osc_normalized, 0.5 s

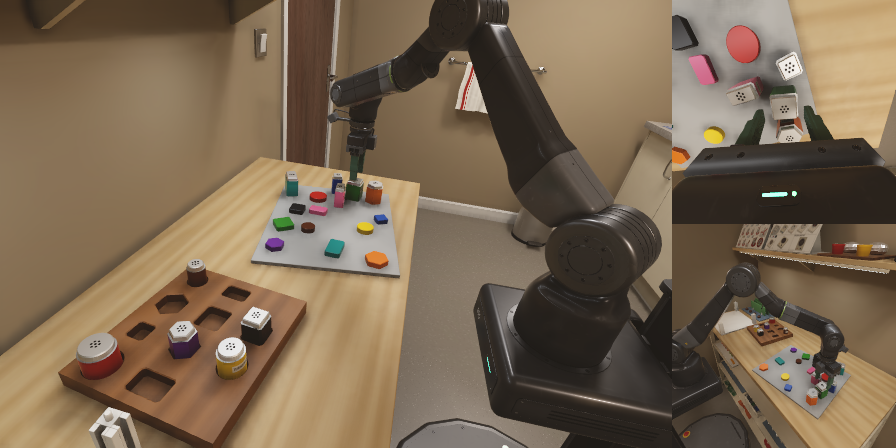R 494 -475 95, 0 1 -100, -12 -99 0, 56. Camera 384 537 497, 13 -86 -50, -98 -20 8

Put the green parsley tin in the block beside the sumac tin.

[-0.005, -0.004, -0.223, 0.002, -0.012, 0.014, -0.03]
